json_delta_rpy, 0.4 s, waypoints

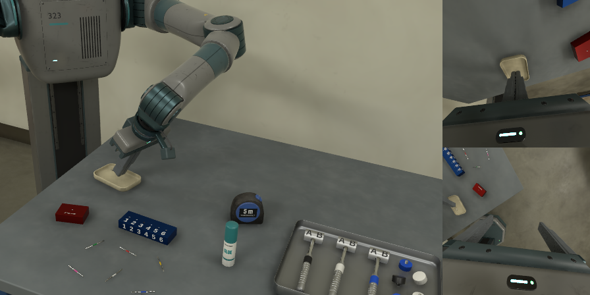R 610 -389 269, 0 0 -100, 0 -100 0, 128. L 577 -33 36, -50 -18 -85, 34 -94 0, 1. Camera 1574 -377 680, -74 47 -48, 50 87 7

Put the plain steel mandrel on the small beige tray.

{"right": {"position": {"x": -0.1, "y": 0.2, "z": 0.0}, "rotation": {"roll": -0.1, "pitch": -0.1, "yaw": 0.0}}, "left": {"position": {"x": -0.2, "y": 0.5, "z": -10.1}, "grip": 0.00}}
